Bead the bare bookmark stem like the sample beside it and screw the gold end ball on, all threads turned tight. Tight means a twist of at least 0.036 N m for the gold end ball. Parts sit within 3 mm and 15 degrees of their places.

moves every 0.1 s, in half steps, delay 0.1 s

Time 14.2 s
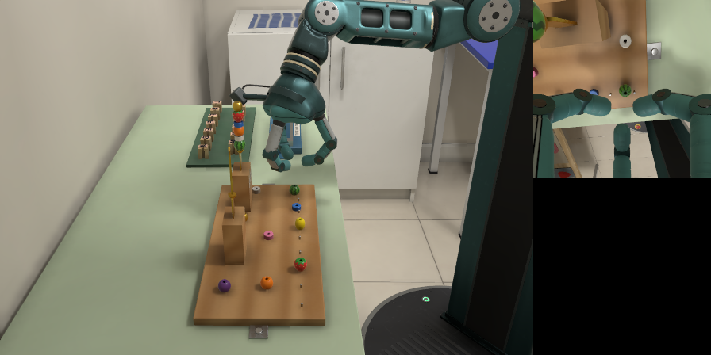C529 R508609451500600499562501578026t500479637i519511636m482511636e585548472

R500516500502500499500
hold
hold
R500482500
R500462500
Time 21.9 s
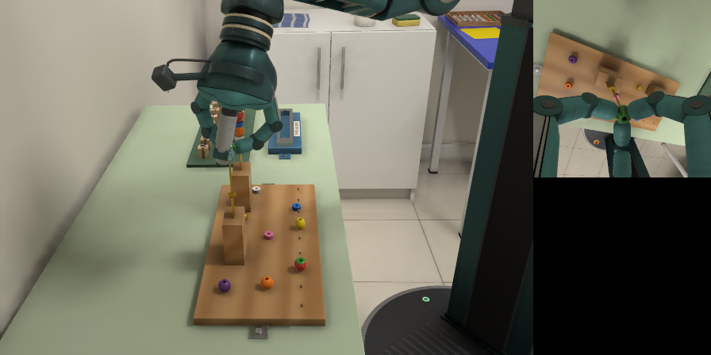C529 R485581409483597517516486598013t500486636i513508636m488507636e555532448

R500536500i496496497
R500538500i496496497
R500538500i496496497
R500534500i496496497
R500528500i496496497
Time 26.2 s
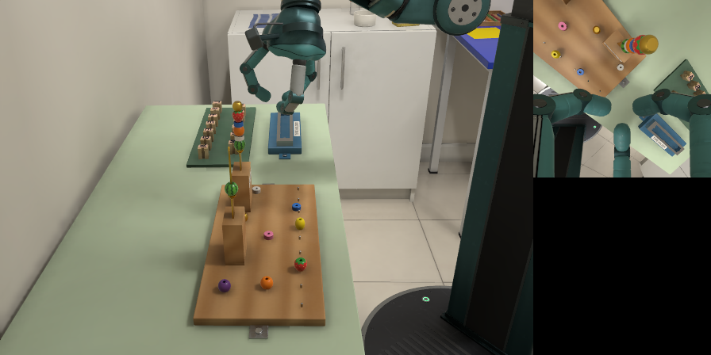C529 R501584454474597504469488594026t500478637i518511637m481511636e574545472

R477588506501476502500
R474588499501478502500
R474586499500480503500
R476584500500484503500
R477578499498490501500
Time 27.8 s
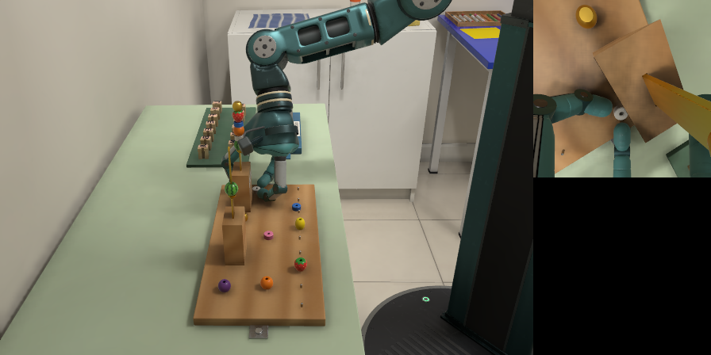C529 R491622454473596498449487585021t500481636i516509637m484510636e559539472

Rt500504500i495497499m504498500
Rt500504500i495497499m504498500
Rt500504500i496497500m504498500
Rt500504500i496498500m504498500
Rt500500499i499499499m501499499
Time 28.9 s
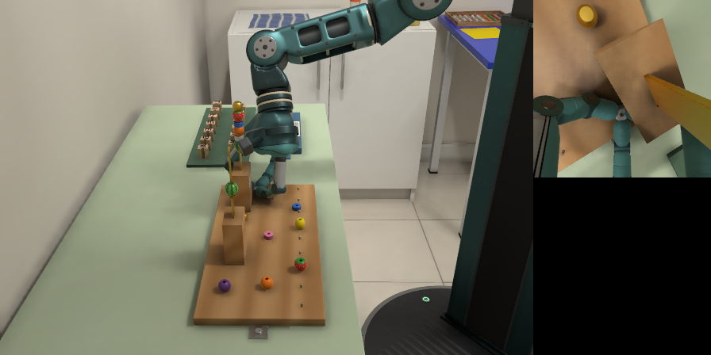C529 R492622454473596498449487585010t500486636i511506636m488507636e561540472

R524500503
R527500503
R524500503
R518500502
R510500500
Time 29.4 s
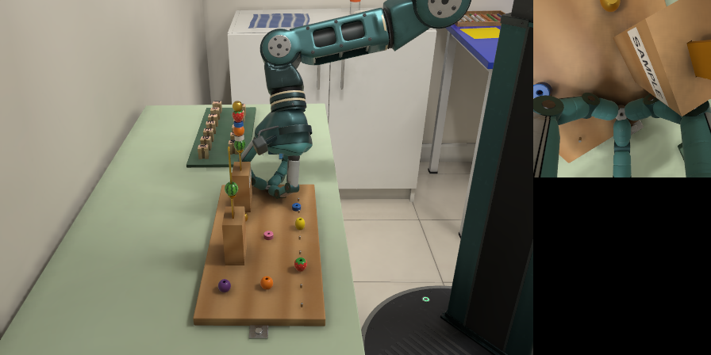C529 R498622455473596498449487585010t500486636i511506636m488507636e568543473

hold
hold
R500500500
Rt500501500i499500500m501500500
Rt500499500i501500500m499500500
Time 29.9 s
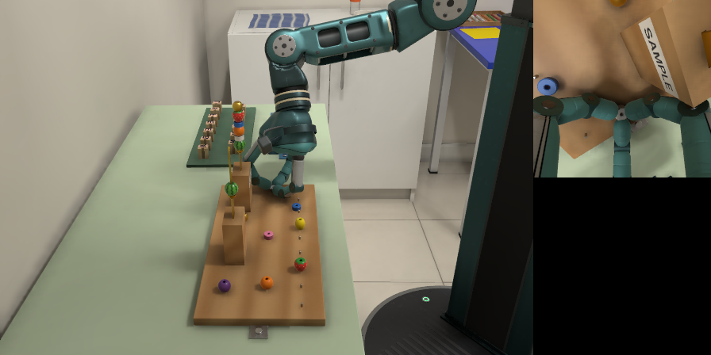C529 R499622455473596498449487585010t500486636i511506636m488507636e569543473

Rt500498500i501501500m499501500
Rt500497500i502501500m498501500
Rt500497500i503502500m497502500
Rt500496500i505503500m496502500
hold
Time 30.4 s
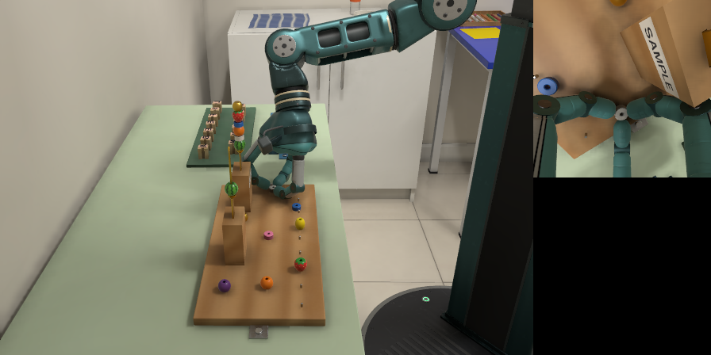C529 R499622455473596498449487585018t500482636i514508636m485509636e569543473

hold
hold
R500500500500500497500
R500502500500500490500
R497502500502500482500
R497502500501500474500m499501501
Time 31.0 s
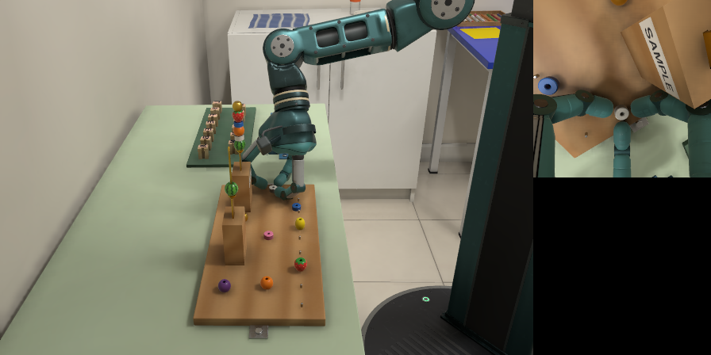C529 R499622455477597499449489585022t500480636i517510636m484509636e564541473

R496502498501500474500
R497504500501500474500
R498504501501500477500
R500502500500500486500
Rt500500501
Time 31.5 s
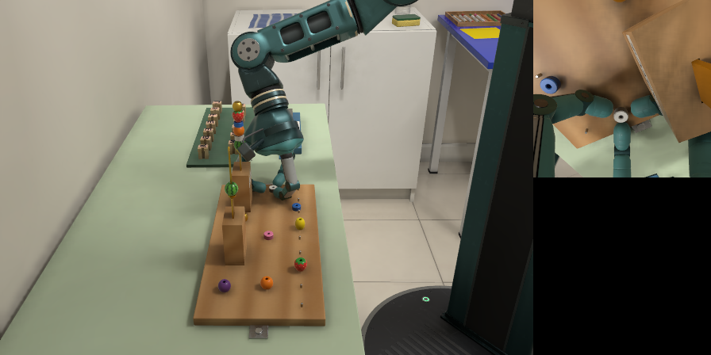C529 R499622455499600500448499585023t500480636i517510636m483510636e546530472

hold
hold
Rt500505500i496498500m504498500
hold
Rt500504500i496498500m504498500
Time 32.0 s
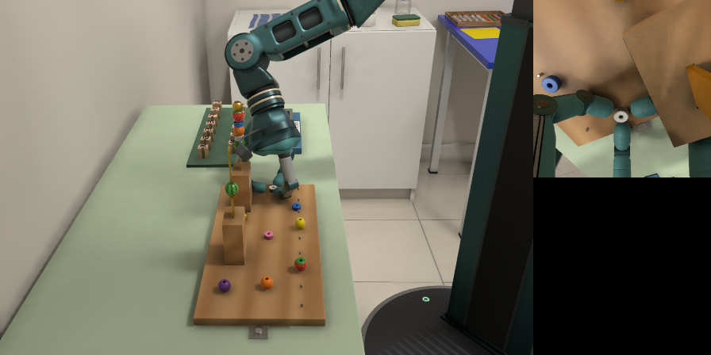C529 R499622455500600500448500585018t500483636i515509636m484509636e546530472

Rt500504500i496498500m504498500
Rt500504500i496498500m504498500
Rt500499500i499500500m501500500
Rt500500499i498499498m503499498
Rt500502498i496498497m504498497
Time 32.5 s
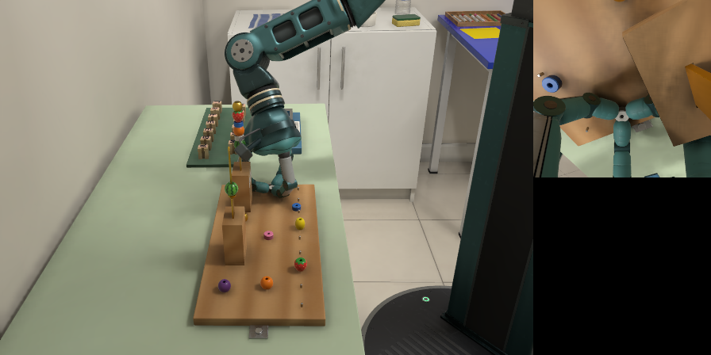C529 R499622455500600500448500585012t500486637i512507637m487507637e546530472

R500494500
R500480500
R500466500501500504500
R502456499498500511500
R504450499496500518500
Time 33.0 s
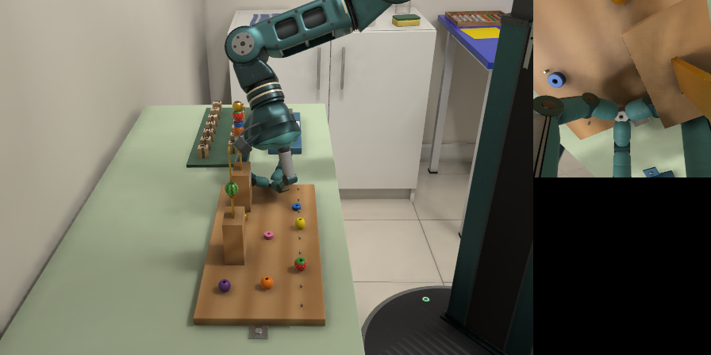C529 R499617455498600500448499585011t500486636i511507636m488507636e554536472

R504434502493506522500
R504412502495512523500
R503398500493520522500
R502394499491524519500
R496396488489526515500
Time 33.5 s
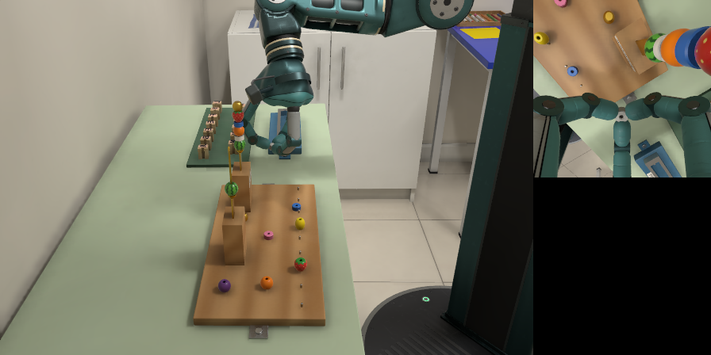C529 R499596455478597496458494590011t500486636i511507636m488507636e571544474

R490400473491528511500
R483414448490530507500
R477432426491530501500
R473450411492528496500
R470460403491526491500
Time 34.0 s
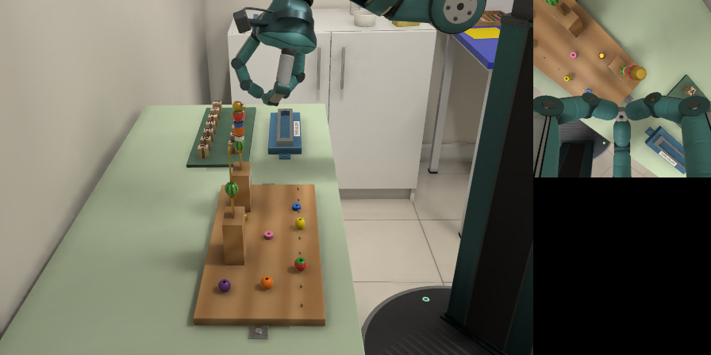C529 R496573442470595495483500598011t500486636i511507636m488507636e569543469

R469466402493526487500
R469468404496526483500
R471474408498524480500
R474484415500522476500
R478504435501516474500
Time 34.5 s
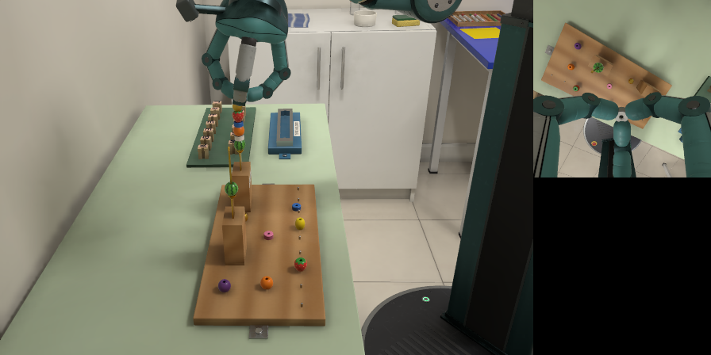C529 R488565417484599497507504600011t500486636i511507636m488507636e554533456

R484528457504510475500
R492538481502506482500
R498532497500502493500
R501518502
hold
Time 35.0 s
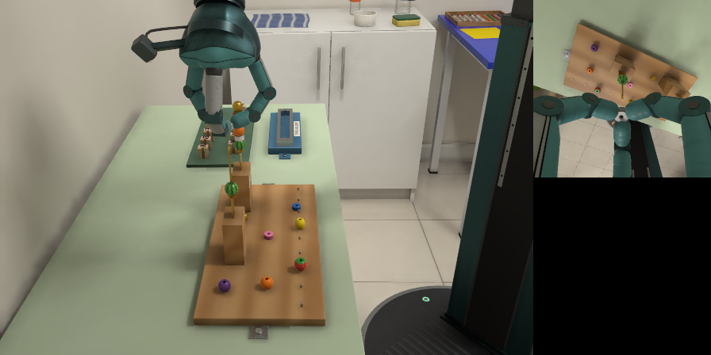C529 R485572409500600500514500599011t500486636i511507636m488507636e548527451

hold
R500510500
R498520501
R498524501
R500520500
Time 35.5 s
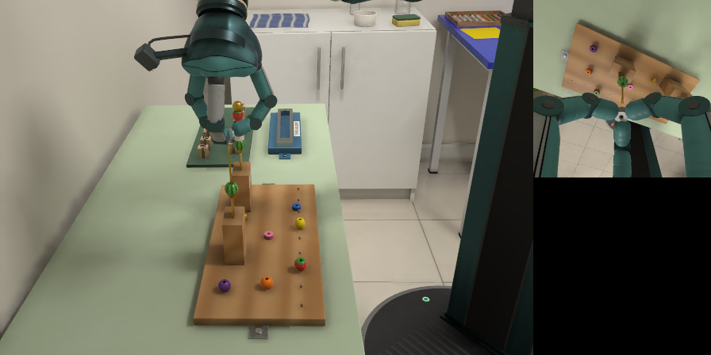C529 R485575409500600500514500599011t500486636i511507636m488507636e548528452

R503514500m503497497
R502510499m503497497
R500510500m503497498
R500508500
R500510500
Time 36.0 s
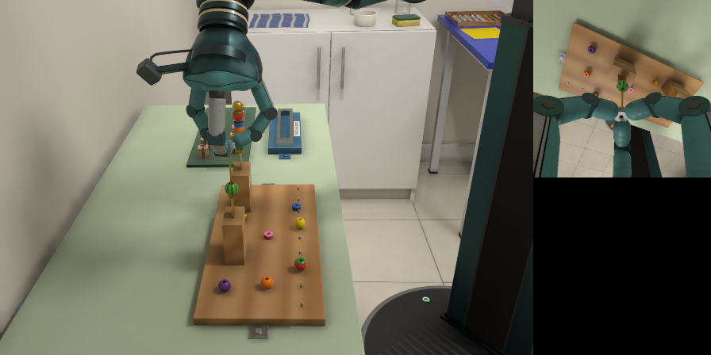C529 R486578409500600500514500599011t500486636i511507636m488507636e549528452

R500514500t500503498i497497498m503497498
R500520500i497497498m503497498
R500526500i497497498m503497498
R500530500i497497498m503497498
R500534500i497497498m503497498
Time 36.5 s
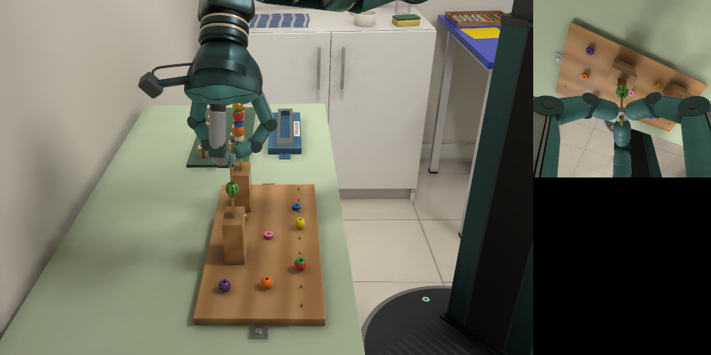C529 R486584409500600500514500599010t500487636i511506636m488507636e549529452

R500532500i497497498m503497498
R500528500i497497498m503496498
R500520500i497497498m503496498
R500516500i497497498m503496497
Ri497497498m503496497
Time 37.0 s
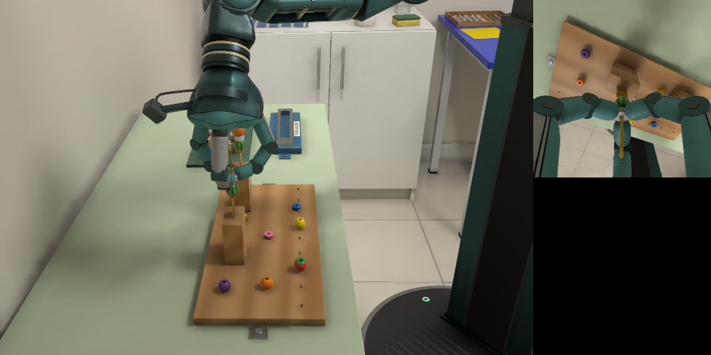C529 R486591409500600500514500599010t500487636i511506636m488507636e549528452

Ri497497498m503496497
Ri497497498m503497498
Ri497497498m503497498
Rt500502499i498498498m502497498
Rt500501500i499499500m501499500
Rt500499500i501500500m499500500
Rt500499500i501501500m499501500
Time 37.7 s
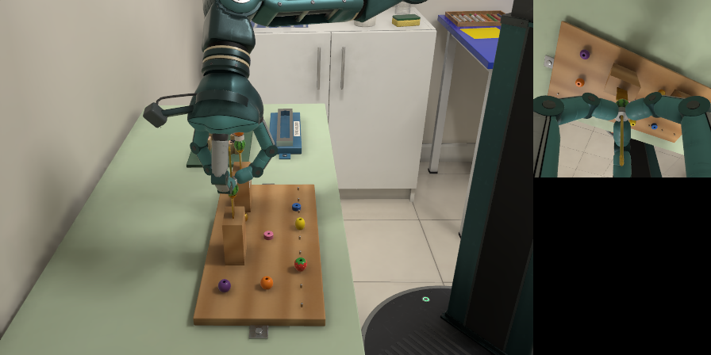C529 R486591409500600500514500599013t500485636i513507636m487508636e549528452

Rt500498500i502501500m498501500
Rt500497500i502501500m498501500
Rt500495500i505503500m496502500
hold
Rt500497500
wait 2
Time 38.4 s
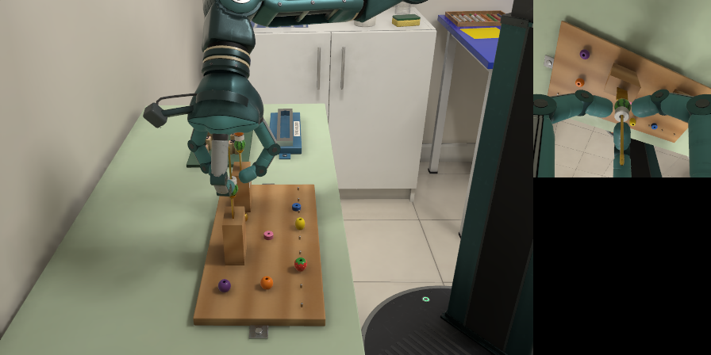C529 R486591409500600500514500599024t500480636i518510636m483510636e549528452

hold
R500496500
R500482500m499500500
R500466500
R500444500
R500426500
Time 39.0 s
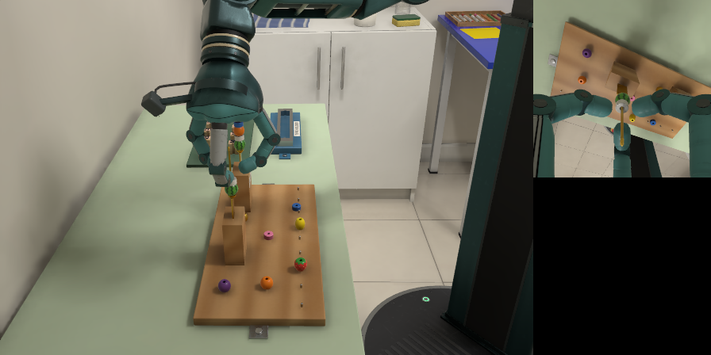C529 R486584409500600500514500599025t500479636i518510636m482510636e549529452

R504416495500502500500
R513420488499508498500
R531458471497518500500
R547504456496526501500
R554534449496530501500
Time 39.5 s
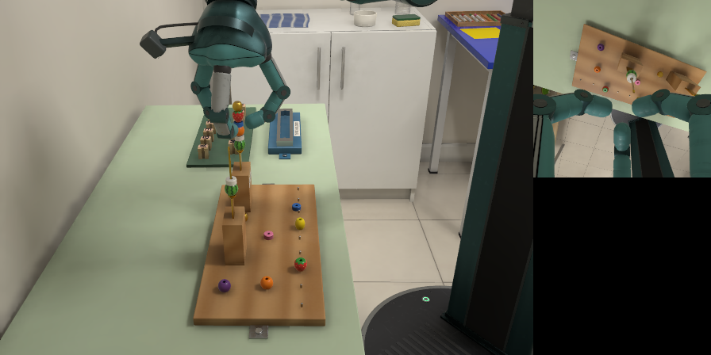C529 R491571403499600498526503597025t500479636i518510636m482510636e553531450

R550546450496532501500
R534560461494534502500
R517572476493532500500
R504582485493532500500
R497586490494532502500
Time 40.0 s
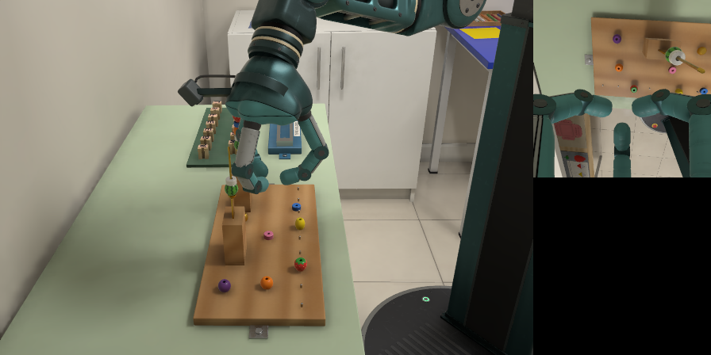C529 R499588394498600493553507584025t500479636i518510636m482510636e564537449

R496588491494532502500
R496586491494530502500
R494586492495524503500
R494582492497516502500
R496572491498508501500
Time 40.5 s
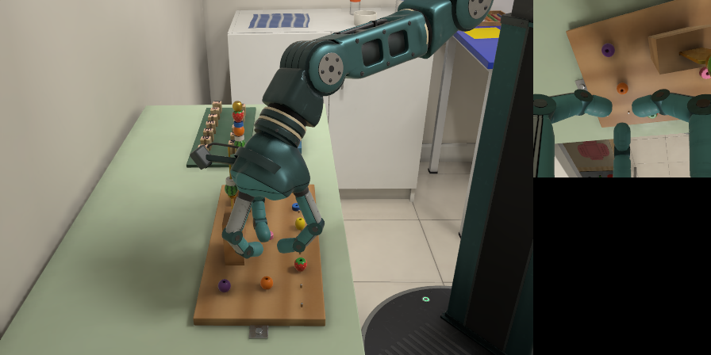C529 R498611392495599490572511569025t500479636i518510636m482510636e564537447

R495560493498502501500
R498546497
R500532500
R500516500
hold
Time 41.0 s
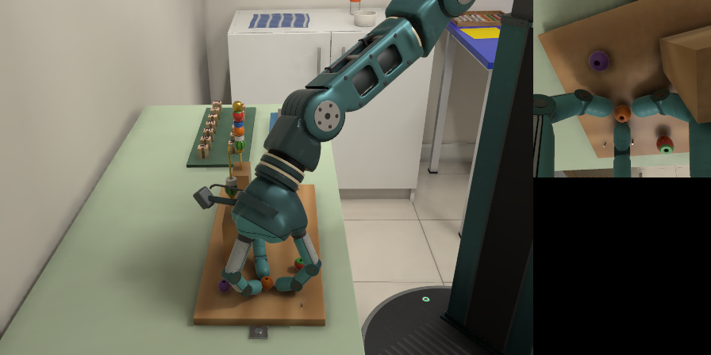C529 R497622390494599489572512568025t500479636i518510636m482510636e558531442

hold
hold
Rt500505500i496498500m504498500
hold
Ri496498500m504498500
Rt500504500i496498500m504497500
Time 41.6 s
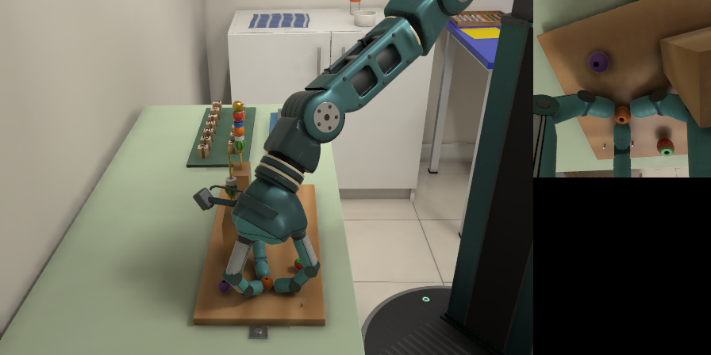C529 R497622391494599489572512568017t500484636i515509636m485509636e558531442

Ri496498500m504498500
Rt500499500i499500500m501500500
Rt500500499i497498498m503498498
Rt500503497i495497495m505497495
R500494500i494497495m506497495
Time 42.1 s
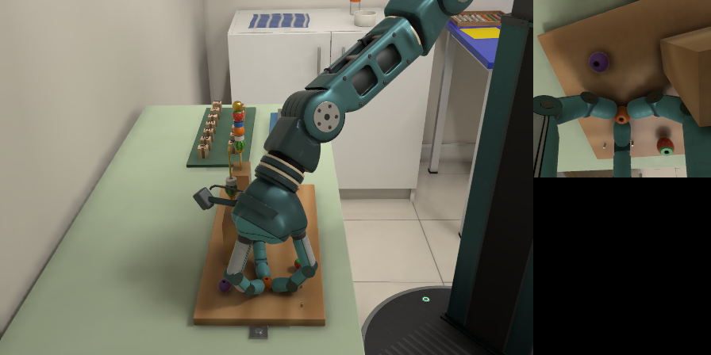C529 R497622391494599489572512568013t500485636i513507637m487507637e558531442

R500480500i495497496
R501464502m505497497
R503448505
R504434509
R505422511
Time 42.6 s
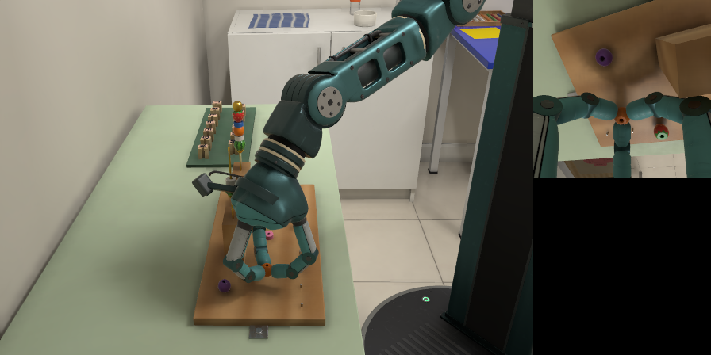C529 R497613391494599489572512568012t500486635i512507635m488507636e565537447

R504414509
R503410510
R494414516
R481418526
R472424533
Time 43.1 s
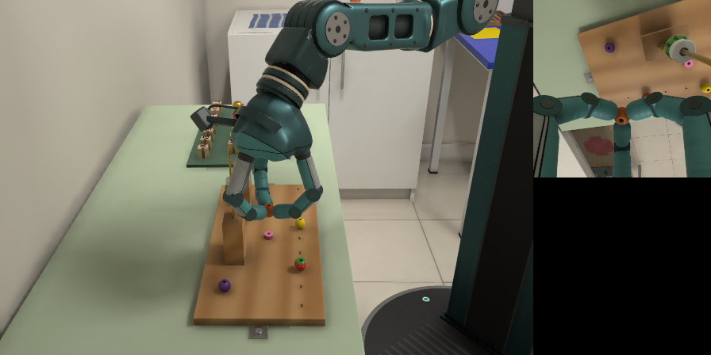C529 R497590395494599489572512568012t500486635i512507635m488507636e567540451

R466426539
R465430540
R465436537
R469448532
R474470529
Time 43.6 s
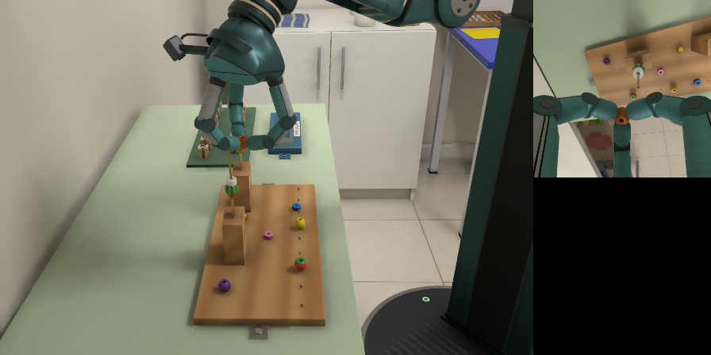C529 R489572405494599489572512568012t500486635i512507635m488507636e560536453

R481492521
R491512511
R498516504
hold
hold
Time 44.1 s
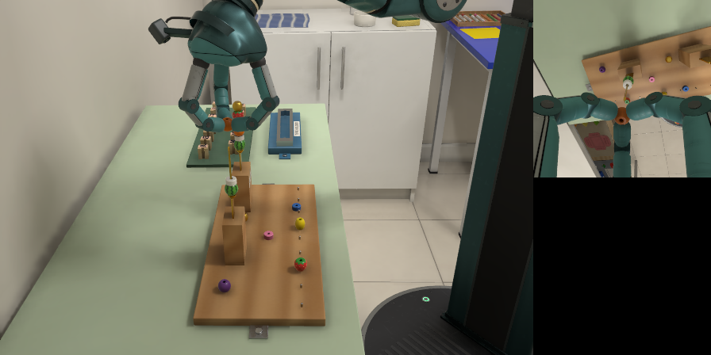C529 R485571409494599489572512568012t500486635i512507635m488507636e559536454

hold
R499510498
R499520498
R500524497
R502520499
